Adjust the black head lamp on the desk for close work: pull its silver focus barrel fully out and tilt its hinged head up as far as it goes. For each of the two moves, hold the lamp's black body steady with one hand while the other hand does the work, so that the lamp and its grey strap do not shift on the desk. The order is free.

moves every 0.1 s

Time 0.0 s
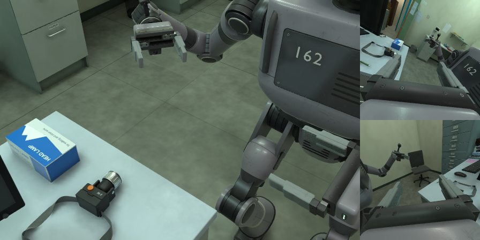C542 R489615431525507403403498475094e523654515 L542610351427507568562466571094e638649332

R500500500500500500470
R498500497502501500500 L496500501499499500500
R495499493504503499500 L489499502499497500500
R492499488507506499500 L480499504498495500500
R488499484510508498500 L473499505496492500500
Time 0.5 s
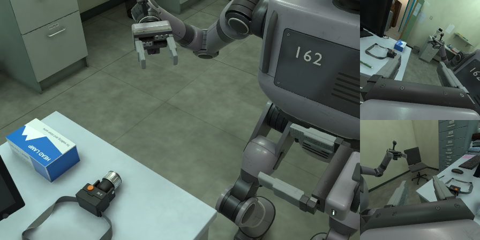C542 R486615428519515403402501481064e520652516 L536610353423509563558468575094e636649332

R486499481513509498500 L468498506495491500500
R484499479515510497500 L465498506495490501500
R484498478515511497500 L463498506495489501500
R484498479514511498500 L463498506495489500500
R484498479515511498500 L463498507495489500500
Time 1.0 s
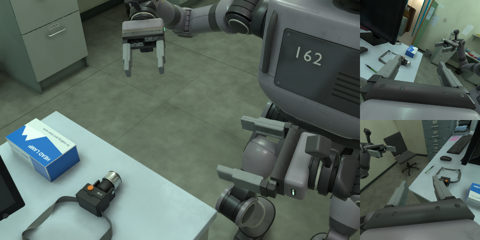C542 R478614417503540408400508500064e503635521 L517609356413513547543476587094e625645331

R484498479515511497500 L463498506495489500500
R484497479514511497500 L463498506495489500500
R485498480514511498500 L463498506495489501500
R485498480515511498500 L464498506495489501500
R485498480515511498500 L464498505495489500500
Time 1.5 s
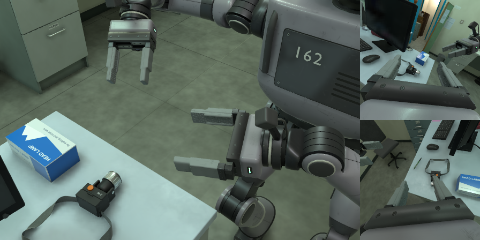C542 R469613406488563424403509523064e485610515 L497608360405516528526485595094e610641334

R485497480514511497500 L463498505495489500500
R485497481514510497500 L463498506495489500500
R485497481515510498500 L464498506495489500500
R486497481515511498500 L464498505495489500500
R487497482514510498500 L466498505495489500500
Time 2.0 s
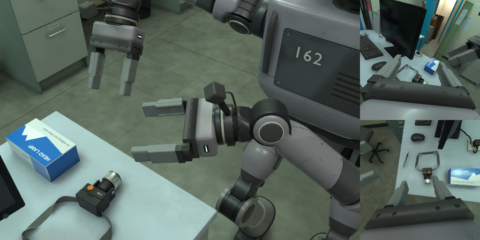C542 R461612396479582447410505543064e476583497 L478606363402517508508495600094e593637344

R488498484512509498500e495471464 L469499505496490500500
R490498487510507499500 L475499504497492500500e481487514
R493498490507506499500 L481500503497494500500e487484505
R496498494504504499500 L489500501498496500500e493488500
L495500501
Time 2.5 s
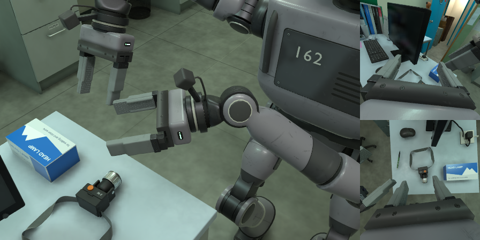C542 R456611391476589461415500553064e474572483 L468606365402517497497500600094e584630350

hold
hold
hold
R500501499 L500502500
R500505499e500504499 L500506500e500506500
R500511500e500510499 L500511500e500511500
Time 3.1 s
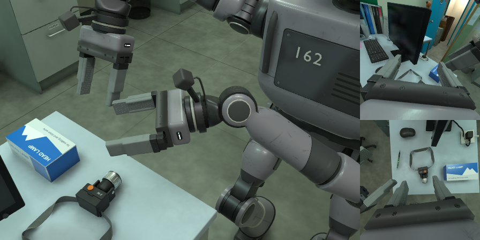C542 R456612391476589461415500553064e474573483 L468607365402517497497500600094e584631350

R500516500e500516500 L500516499e500517500
R500521500e500520500 L500521500e501520500
R500526500e500522500 L500526500e501524500
R499526500e500523500 L500526500e501524500
R500523500e500523500 L500523500e500523500
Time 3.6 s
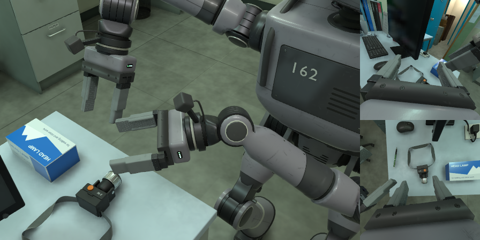C542 R456623391476589461415500553064e474583483 L468619365402517496496500600094e584642350

R500522500e500522500 L500521500e500522500
R500522500e500522500 L500521500e500522500
R500522500e500522500 L500522500e500522500
R500521500e500521500 L500521500e500522500
R500522500e500522500 L500522500e500522500
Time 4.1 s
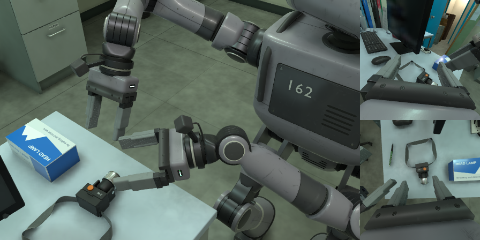C542 R456635391476589461415500553064e474595483 L468630365402517497496500600094e584654350

R500522500e500522500 L500523500e500522500
R500520500e500521500 L500520500e500520500
R500520500e500520500 L500520500e500520500
R500521500e500521500 L500520500e500520500
R500521500e500521500 L500521500e500521500
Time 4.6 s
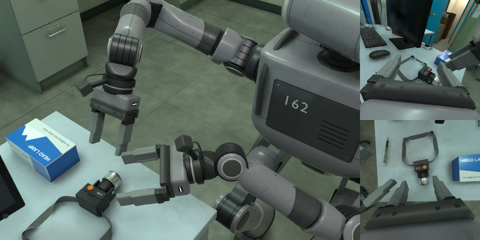C542 R456647391476589461415500553064e474606483 L468642365402517497497500600094e584665350

R500520500e500521500 L500521500e500521500
R500520500e500521500 L500520500e500521500
R500521500e500521500 L500520500e500521500
R500521500e500521499 L500520500e500521500
R500519500e500520499 L500519501e500520500
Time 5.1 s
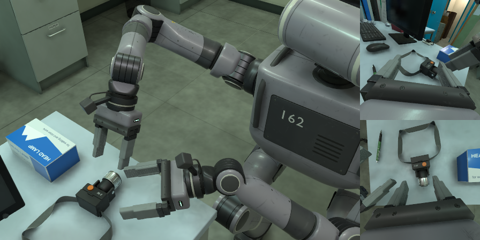C542 R456658391476589461415500553064e474618483 L468653365402517497496500600094e584676350

R500515500e501518499 L500516500e499517499
R500510500e501514499 L500511500e499513499
R500505500e500507499
hold
hold
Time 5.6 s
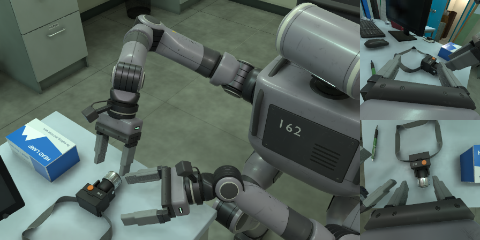C542 R456662391476589461415500553064e474623483 L468657365402517497496500600094e583682350

hold
hold
hold
Le502494493
L500501501e503483484
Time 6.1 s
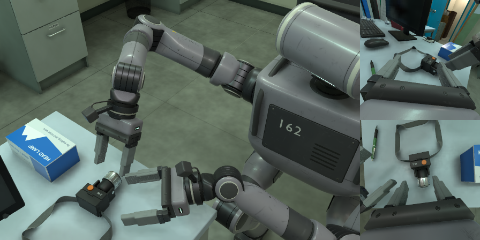C542 R456662391476589461415500553064e474623483 L468658365402517496496500600094e584681349

Le504477481
Le504475482
L500500500e504474484
R499504501501500500496 L495501499e500479492
R498511503 L486502497500501501500e494487502
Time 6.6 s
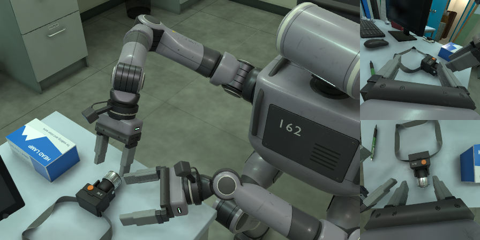C542 R456663391476589462415500553064e474623483 L466658364402517496496500600094e585669341

R497519504 L478504496
R497523503 L474506496500501501500
R498522501 L475505496500501502500
R498521500500501501500 L478507495
R499516500 L484507497
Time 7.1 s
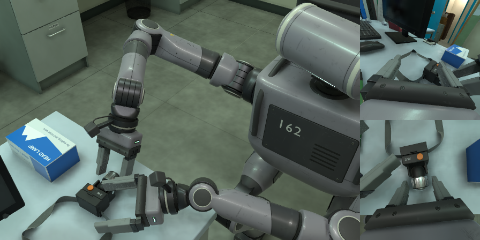C542 R455675392475589462416499554060e473627484 L454660362401515498498500600094e579665348

R499511500 L490507499500500501500
R499506500 L495505499
R500503500 L498503499
hold
hold
R500500500500500500479 L500500500
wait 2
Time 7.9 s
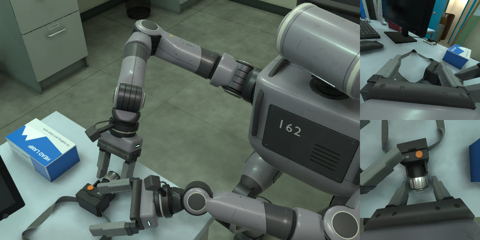C542 R455677392475589462416499554060e473628484 L452662361401514498498500600094e577665351

hold
hold
hold
R500500500500500500497 L500502500
L500506500
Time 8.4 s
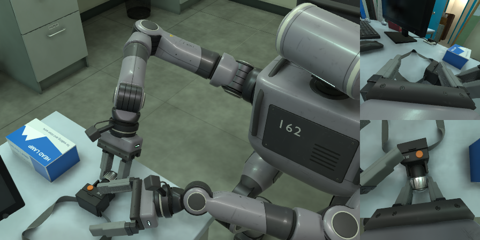C542 R455677392475589462416499554040e473628484 L452662361401514498498500600094e577665351

L500509500
L500509500
L500510500
L500513499
L500514498
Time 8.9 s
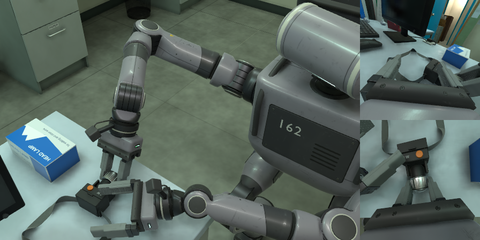C542 R455677392475589462416499554040e473628484 L452664362401511499499498600094e577668352

L500514498
hold
hold
R500500501500500500496
R501500503500500500509
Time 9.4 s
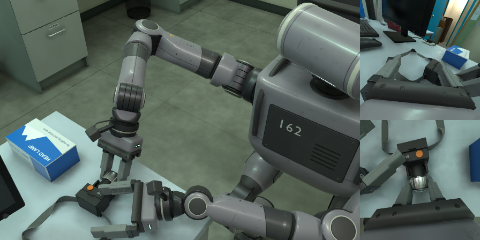C542 R455677392475589462416499554040e473628484 L452664362401510499499497600094e577669352

R502500504
R503500505
R502500505
R502500504
R501499502
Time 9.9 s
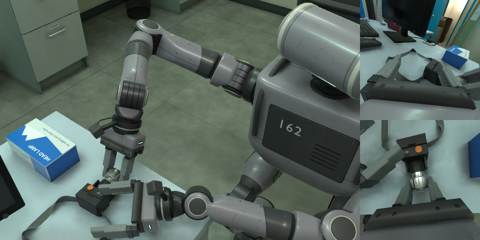C542 R456677394475589462416499554040e473629487 L452664362401510499499496600094e577669352

R500498502
R499495501
R499492500500500499509
R498491499
R498490498
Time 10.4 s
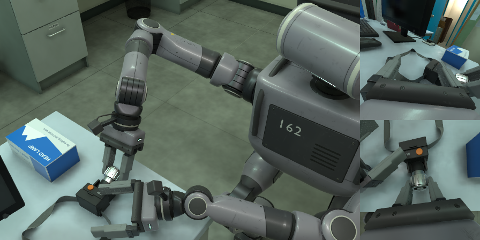C542 R456674394476589462416500553040e474628486 L452664362401510499499496600094e577669352

R497490497
R497490496
R496491496
R496491495
R496492495
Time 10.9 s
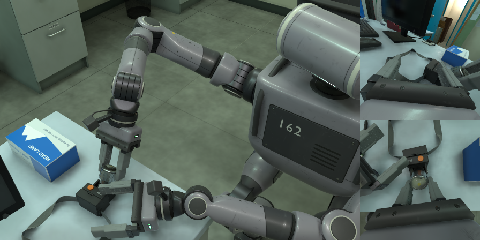C542 R455669392476589462416500554041e474625484 L452664362401510499499496600094e577669352

R496493495e499499495
R496494494
R496496494
R497496496
hold
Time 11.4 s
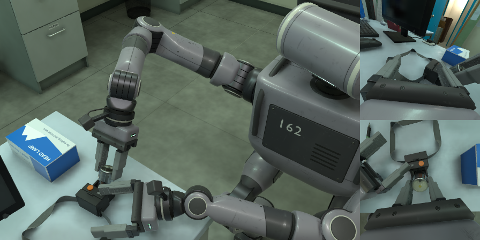C542 R454667391476590463416500554040e474624482 L452664362401510499499496600094e577669352

R499498499
hold
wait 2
R499500499500500500516
hold
hold
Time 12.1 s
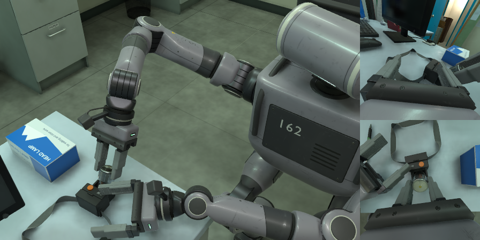C542 R453666390475589462416500554040e474624482 L452664362401510499499496600094e577669352

hold
hold
hold
R500500501 L500512497
R501496503 L500509497
R503489505 L502504497
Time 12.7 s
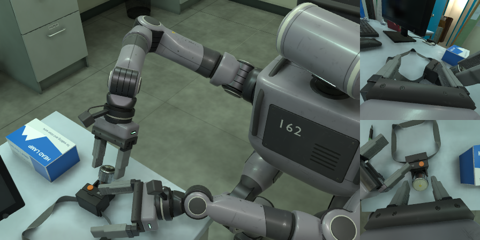C542 R454664391475589462416500554056e474624482 L452664362401511499498497600094e577669352

R504483506 L505499497
R506478508 L509492498
R506474510 L514485500e509492484
R507472511 L519482500
R507474510 L521485499
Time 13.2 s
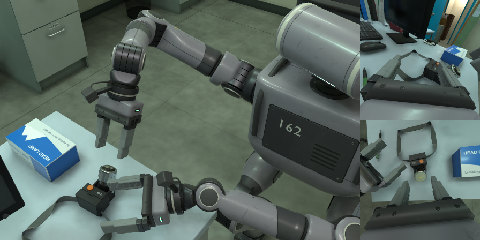C542 R457652396475589462416500554056e476621485 L459658361401514498498500600094e581666345

R506478509500499500500 L521487500
R504482507e501499502 L521489500
R503489504 L519492500
R501496502 L515494500
L510496500499500500500
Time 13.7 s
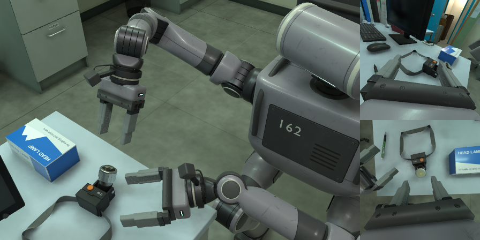C542 R459645398476589462415500553056e477620486 L469654362401514498498500600094e587667338

hold
hold
hold
hold
L500500501
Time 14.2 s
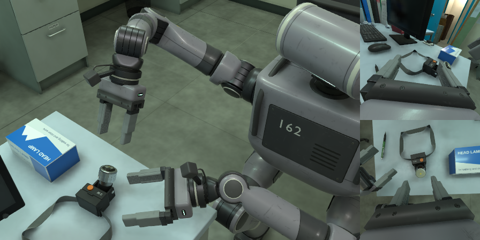C542 R459645398476589462415500553056e477620486 L469653362401514498498500600094e588667337

hold
hold
L500500500
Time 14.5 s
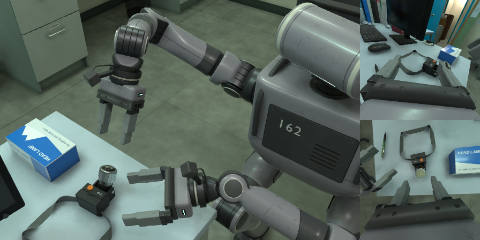C542 R459645398476589462415500553056e477620486 L469653362401514498498500600094e588667338

done
